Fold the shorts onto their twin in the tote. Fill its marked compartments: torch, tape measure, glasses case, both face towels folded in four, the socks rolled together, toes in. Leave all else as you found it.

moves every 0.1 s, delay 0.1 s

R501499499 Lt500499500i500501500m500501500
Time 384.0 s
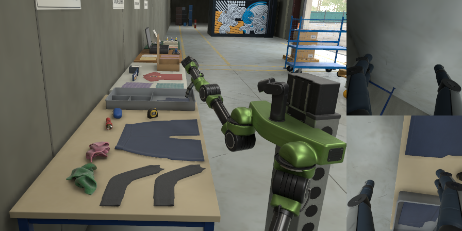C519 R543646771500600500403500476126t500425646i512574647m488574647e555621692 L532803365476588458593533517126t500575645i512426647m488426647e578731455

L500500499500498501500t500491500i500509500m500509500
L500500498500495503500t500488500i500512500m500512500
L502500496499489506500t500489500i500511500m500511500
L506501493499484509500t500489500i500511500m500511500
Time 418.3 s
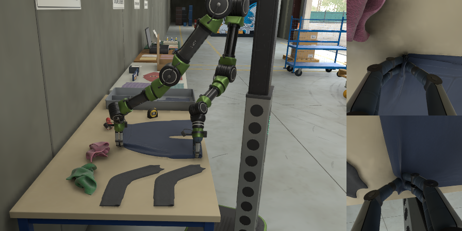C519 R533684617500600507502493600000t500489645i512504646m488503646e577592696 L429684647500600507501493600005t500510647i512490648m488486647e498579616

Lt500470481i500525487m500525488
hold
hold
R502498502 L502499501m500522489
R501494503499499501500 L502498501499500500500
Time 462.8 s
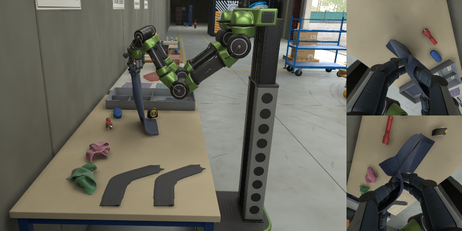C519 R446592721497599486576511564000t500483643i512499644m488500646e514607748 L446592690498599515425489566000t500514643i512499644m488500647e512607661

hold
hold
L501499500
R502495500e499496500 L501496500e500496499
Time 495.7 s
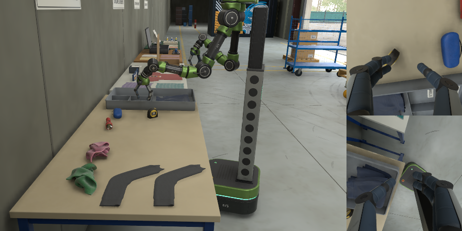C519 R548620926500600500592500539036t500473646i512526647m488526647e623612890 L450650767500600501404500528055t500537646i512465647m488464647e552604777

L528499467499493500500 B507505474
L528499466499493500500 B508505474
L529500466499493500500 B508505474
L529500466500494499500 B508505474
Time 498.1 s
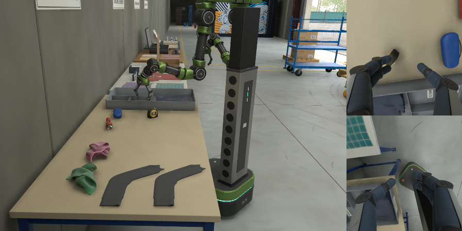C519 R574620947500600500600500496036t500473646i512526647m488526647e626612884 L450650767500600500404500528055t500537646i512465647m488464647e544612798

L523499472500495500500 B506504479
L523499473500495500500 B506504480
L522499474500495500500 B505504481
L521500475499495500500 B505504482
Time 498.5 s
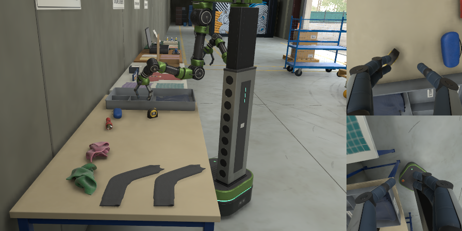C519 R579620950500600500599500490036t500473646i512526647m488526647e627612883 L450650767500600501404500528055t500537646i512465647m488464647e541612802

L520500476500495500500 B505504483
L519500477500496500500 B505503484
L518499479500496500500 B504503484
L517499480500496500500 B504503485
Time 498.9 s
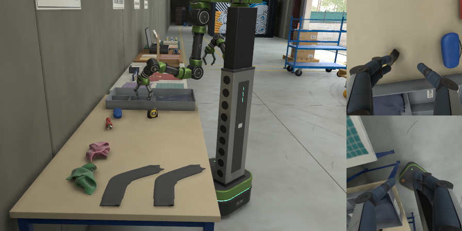C519 R582620951500600500599500485036t500473646i512526647m488526647e627612882 L450650767500600500404500528055t500537646i512465647m488464647e539612806

L516499481499496500500 B504503486
L515499481 B504502487
L514500483500497500500 B504502488
L513499485500497500500 B503502489
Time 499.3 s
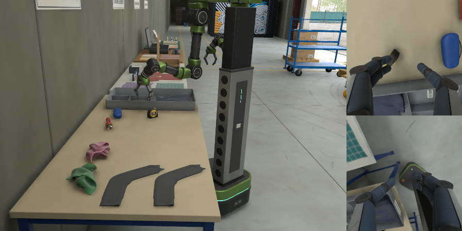C519 R585620952500600500598500481036t500473646i512526647m488526647e627612881 L450650766500600500404500528055t500537646i512465647m488464647e537612809

L512499486 B503502490
L511499487500498500500 B502502491
L510500489500498500500 B502502492
L509500490 B502502493
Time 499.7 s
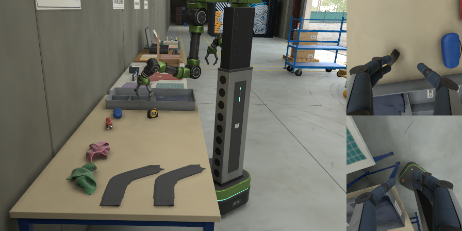C519 R587620953500600500597500478036t500473646i512526647m488526647e627612881 L451650766500600500404500528055t500537646i512465647m488464647e536612811

L508500491500498500500 B502501494
L506499493 B502501495
L505499495 B501501496
L504499496
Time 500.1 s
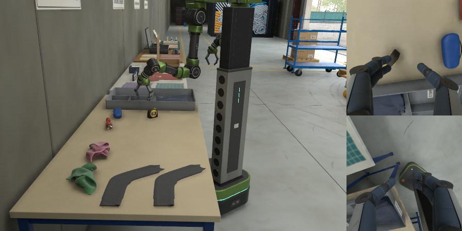C519 R589620953500600500597500476036t500473646i512526647m488526647e627612880 L451650766500600500404500527055t500537646i512465647m488464647e535612813

L503500497 B500500499
L503500497500499500500
hold
hold
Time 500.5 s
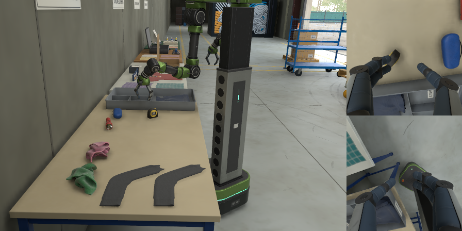C519 R589620953500600500597500476036t500473646i512526647m488526647e627612880 L451650766500600500404500528055t500537646i512465647m488464647e534612813

L501499500
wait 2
R501501499 L501501499
R501507499e500507500 L501507499e500507500
R501516500e500516500 L501516499e500516500
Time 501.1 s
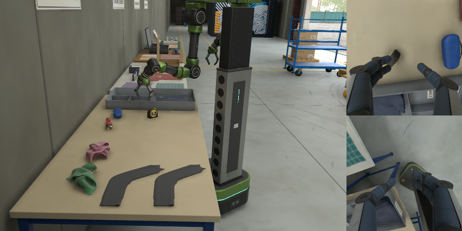C519 R589620953500600500597500476036t500473646i512526647m488526647e627612880 L451650766500600500404500527055t500537646i512465647m488464647e535612813

R501525500e500524500 L501525500e500524500
R501528500e500527499 L501528500e500527500
R501526500e500527500 L501526500e500527500
R501520500e499523502 L501520500e500523500
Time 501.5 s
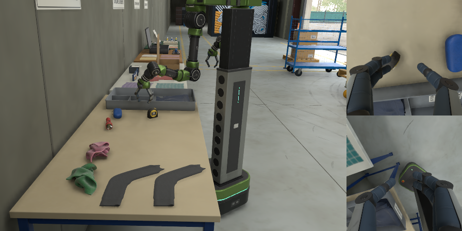C519 R589627953500600500597500476036t500473646i512526647m488526647e627618880 L451657766500600500404500527055t500537646i512465647m488464647e535618813

hold
hold
hold
R501500499
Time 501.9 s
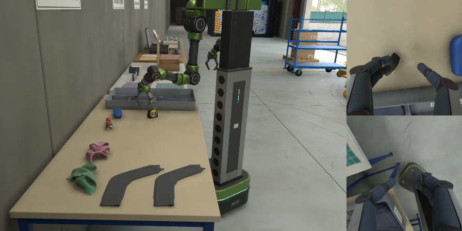C519 R589632953500600500597500476036t500473646i512526647m488526647e627624881 L451662766500600500404500527055t500537646i512465647m488464647e535624813

hold
hold
L492499493500498500500
L483499485500496500500
L469499474500493500500
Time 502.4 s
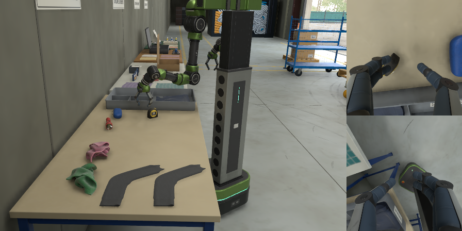C519 R589632953500600500597500476036t500473646i512526647m488526647e627624880 L450662765500600500403500526055t500537646i512465647m488464647e534624813

L458500466500491500500
L451501461500489500500
L448501459500488500500
L448501460500487501500
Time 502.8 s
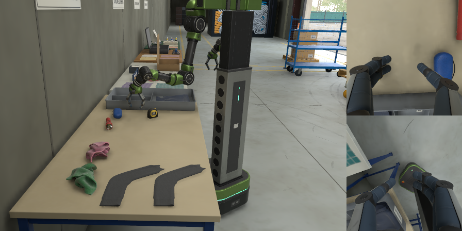C519 R589632953500600500597500476036t500473646i512526647m488526647e627624880 L436662755500600500401500516055t500537646i512465647m488464647e523622804

L448501460499486501500
L448502462499485501500
L447503462499485501500
L448504465499485500500
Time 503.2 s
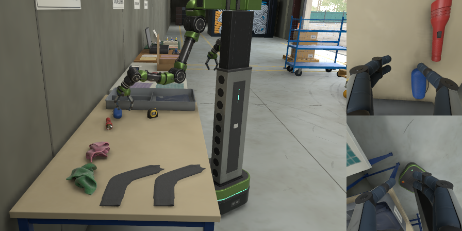C519 R589632953500600500597500476036t500473646i512526647m488526647e627624880 L418663743500600500400500500055t500537646i512465647m488464647e508617793

L451507468500485501500
L459512474500488501500
L468518480499492501500
L478524487499495501500
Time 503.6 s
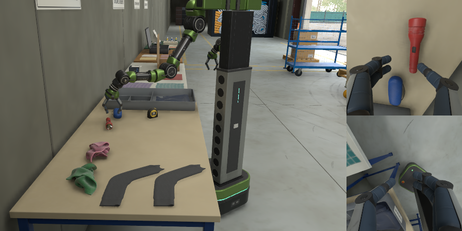C519 R589632953500600500597500476036t500473646i512526647m488526647e627624880 L402666733500600501401501485055t500537646i512465647m488464647e492607784

L485528491499497501500
L492527495
L497524497
L500522499500499500500
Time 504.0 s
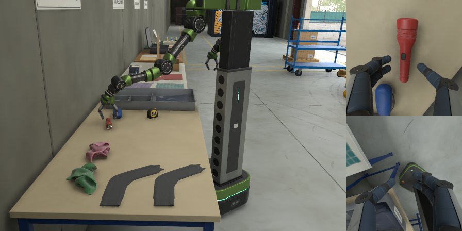C519 R589632953500600500597500476036t500473646i512526647m488526647e627624880 L396675731500600500402500481055t500537646i512465647m488464647e484599780

L501520500
L502517500
L501512500
L501507500
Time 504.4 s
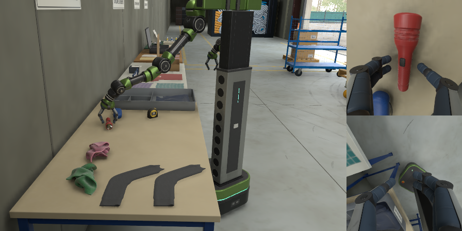C519 R589632953500600500597500476036t500473646i512526647m488526647e627624880 L396682730500600500402500480055t500537646i512465647m488464647e481596778

hold
hold
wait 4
L502498501
hold
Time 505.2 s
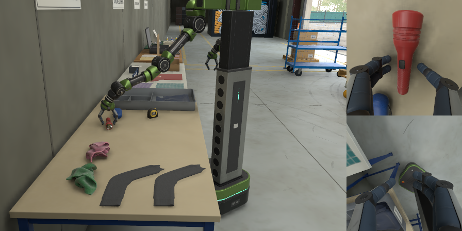C519 R589632953500600500597500476036t500473646i512526647m488526647e627624880 L396683730500600500402500480055t500537646i512465647m488464647e480594777

hold
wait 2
Lt500495500i500505500m500505500
hold
Lt500495500i500505500m500505500
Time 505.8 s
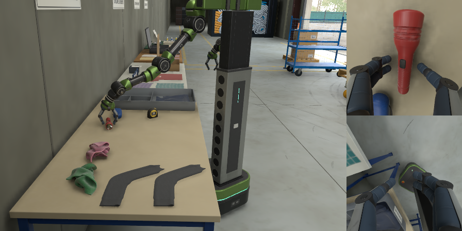C519 R589632953500600500597500476036t500473646i512526647m488526647e627624880 L396683731500600500402500480054t500536646i512465647m488465647e481595778

Lt500495500i500506500m500505500
Lt500494500i500506500m500505500
Lt500494500i500506500m500506500
Lt500494500i500506500m500506500
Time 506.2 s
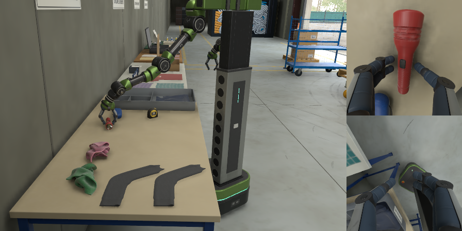C519 R589632953500600500597500476036t500473646i512526647m488526647e627624880 L396683731500600500402500480040t500529646i512472647m488471647e481595778

Lt500494500i500506500m500506500
Lt500494500i500506500m500506500
Lt500499500i500506500m500506500
Li500501500m500506500
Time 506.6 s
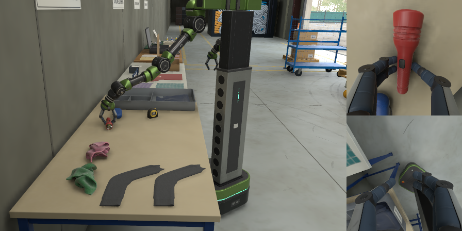C519 R589632953500600500597500476036t500473646i512526647m488526647e627624880 L396683731500600500402500480027t500523646i512479647m488478647e481595778

Lt500491497i500506498m500506498
Lt500481493i500511496m500510496
Lt500475490i500516494m500514494
Li500517494m500516494
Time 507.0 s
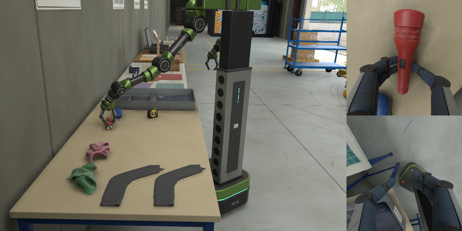C519 R589632953500600500597500476036t500473646i512526647m488526647e627624880 L396683731500600500402500480024t500521645i512480647m488480647e481595778

Lt500479491i500518493
Lm500517493
hold
hold
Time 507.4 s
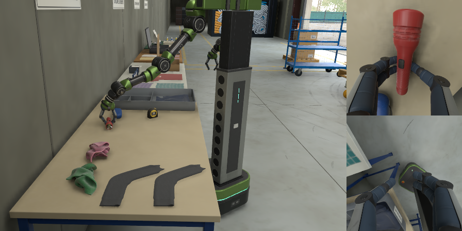C519 R589632953500600500597500476036t500473646i512526647m488526647e627624880 L396683731500600500402500480022t500520645i512480647m488480647e481595778

L502493500
L502486500
L502476501
L503469502
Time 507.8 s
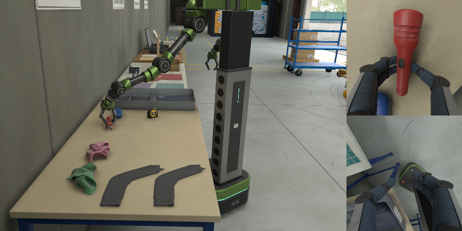C519 R589632953500600500597500476036t500473646i512526647m488526647e627624880 L396682731500600500402500480022t500520645i512480647m488480646e482596778

L503463503
L504461507500501500500
L504459519500504500500
L505460535500508500500
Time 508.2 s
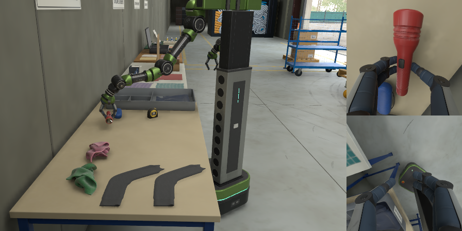C519 R589632953500600500597500476036t500473646i512526647m488526647e627624880 L397671731500600500402500481022t500520645i512480647m488480646e486601781

L505464550500510500500
L505470559500510500500
L504477563500508500500
L504482565500508500500
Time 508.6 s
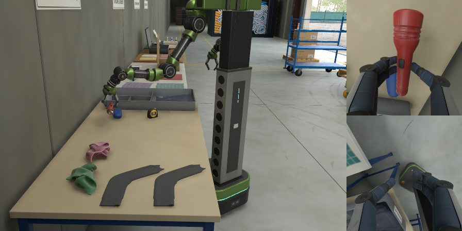C519 R589632953500600500597500476036t500473646i512526647m488526647e627624880 L398660745500600500401500490022t500520645i512480647m488480646e491608789

L504485566500507500500
L505488566500508500500
L505490567500508500500
L506493567501509500500
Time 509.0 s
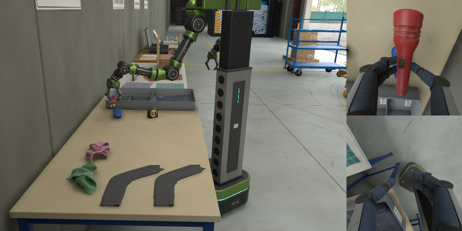C519 R589632953500600500597500476036t500473646i512526647m488526647e627624880 L400655766500600500400500498022t500520645i512480647m488480646e497614799

L507494567501511499500
L508496567501512499500
L509496567500513500500
L510497567500513500500
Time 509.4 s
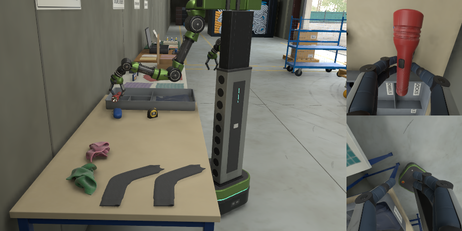C519 R589632953500600500597500476036t500473646i512526647m488526647e627624880 L403653788500600500400500510022t500520645i512480647m488480646e502617806

L512497566500514500500
L513497566501514500500
L514497566501514500500t500480492
L514497566501513500500
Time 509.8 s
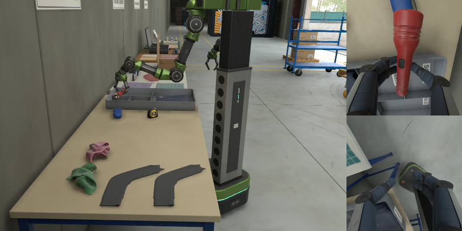C519 R589632953500600500597500476036t500473646i512526647m488526647e627624880 L407653810500600500403500525022t500520645i512480647m488480646e507619813

L514498566500513500500
L514498566500513500500
L515498566500513500500
L515498566501513500500
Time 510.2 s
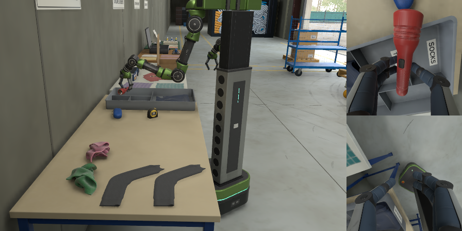C519 R589632953500600500597500476036t500473646i512526647m488526647e627624880 L412652832500600500408500539022t500520645i512480647m488480646e511620818

L515498566501514500500
L515497566501514500500
L515497566500514500500
L515498565500514500500
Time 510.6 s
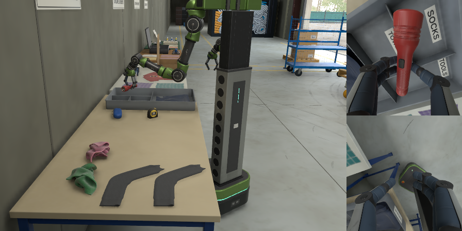C519 R589632953500600500597500476036t500473646i512526647m488526647e627624880 L418652853500600500415500553022t500520645i512480647m488480646e513621822

L514500562500512500500
L513502559501510500500
L512506555501508500500
L511511551501506500500
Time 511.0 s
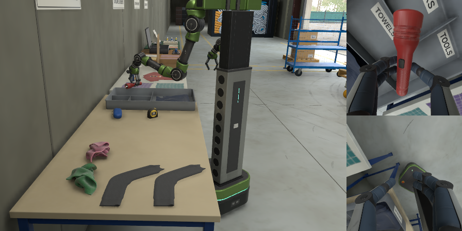C519 R589632953500600500597500476036t500473646i512526647m488526647e627624880 L423652874500600499424501565022t500520645i512480647m488480646e512620827

L511518547501505500500
L510524542501505500500i500519492
L508528531500504501500
L505531519500503501500
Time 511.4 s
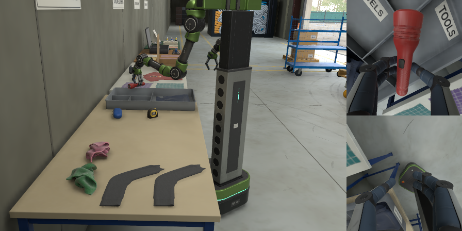C519 R589632953500600500597500476036t500473646i512526647m488526647e627624880 L427658890501600500428501569022t500520645i512480647m488480646e511619832

L503531508
L502530503
L501528500
L501527499
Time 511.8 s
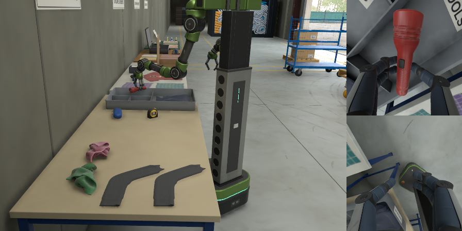C519 R589632953500600500597500476036t500473646i512526647m488526647e627624880 L429668895500600500430500571022t500520645i512481647m488480646e512619833

L501523499
L501518499
L501510499
hold
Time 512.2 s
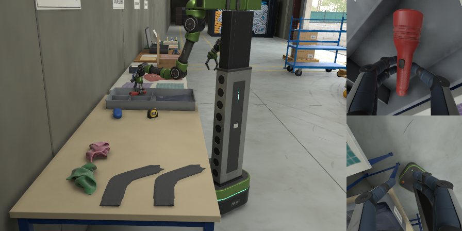C519 R589632953500600500597500476036t500473646i512526647m488526647e627624880 L429677895500600500430500571022t500520645i512481647m488480646e512619833

hold
hold
L500500497
L500501495
